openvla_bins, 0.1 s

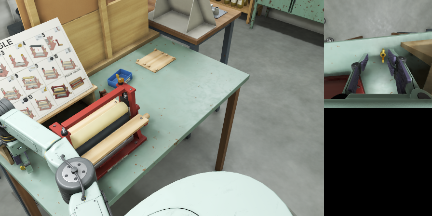R -486 197 1100, 0 74 67, -68 -49 54, 52. Base. Camera 928, 0 -74 -67

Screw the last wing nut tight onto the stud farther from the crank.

128 131 130 128 128 128 110 128 128 128
